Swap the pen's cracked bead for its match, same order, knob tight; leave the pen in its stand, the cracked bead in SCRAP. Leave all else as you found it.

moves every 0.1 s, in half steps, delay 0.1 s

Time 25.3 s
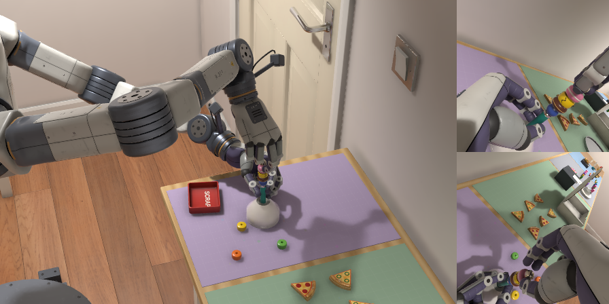C539 R517750550500600500553500415015t515532625i523561626m506562625r490541566l478539559e464687500 L517773551510521403400500490006t515465625i524444626m506443625r490457556l478458551e420768642

R498500499500484500500i500493500m500495500e489480493
R500500500500454500500i500493499m500495500
R500500500500416500500i500494499m500494500
R501500498501388502500i500498499m500497499
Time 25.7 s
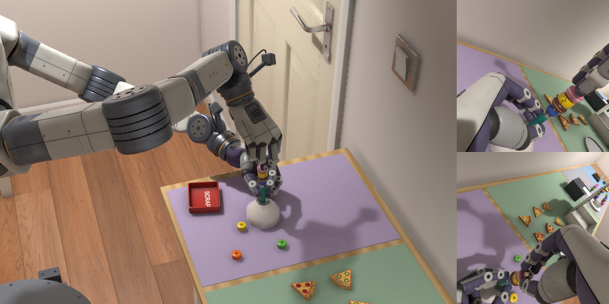C539 R517750550500600500575500433009t515530625i524553626m507556626r490541566l478539559e461684494 L517773552510521403400500490007t515465625i524444626m506443625r490457556l478458551e420768642

R499500496500378500500t500508498i499498499m500499499e455504401
R499500498500376500500t501513496i499496498m499498498r500500498l501500498e449498407
R500500500500374500500t501516496i498494498m499496498r500500497e448496418
R500500500502382499500t500513496l501501497e455492441
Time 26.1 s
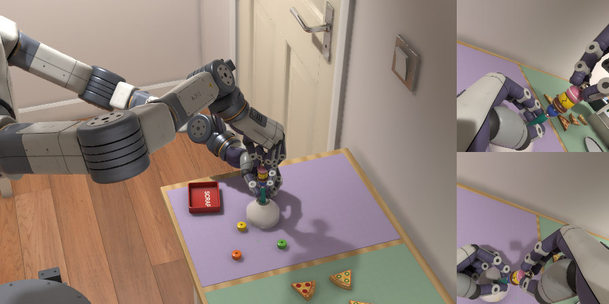C539 R517750550499600499600501497007t516533624i524553626m506556625r490541565l479539558e455684481 L517773551510521403400500490007t515465625i524444626m506443625r490457556l478458551e420768642

R502500499502398499500i498493497m500494497r500500497
R502500499502410499500i498492497r500500497l501500498
R504500499502414499500l500500498
R503498497502416499500r500500497l500500498
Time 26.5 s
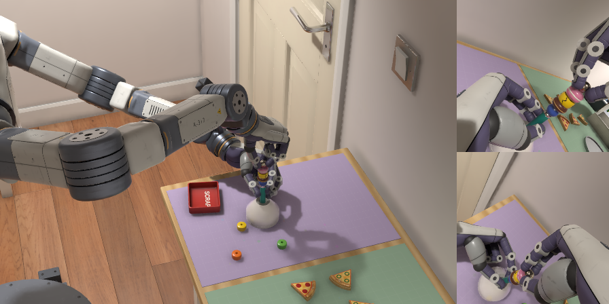C539 R516750550500600499581501559006t516534624i524553626m506556625r490541561l479540555e449685471 L517773551510521403400500490007t515465625i524444626m506443625r490457556l478458551e420768642

R501498498502416499500
R502500499502410499500m500495498r500501497l500501498
R502500499501402502500
R502500499501394502500e543516554
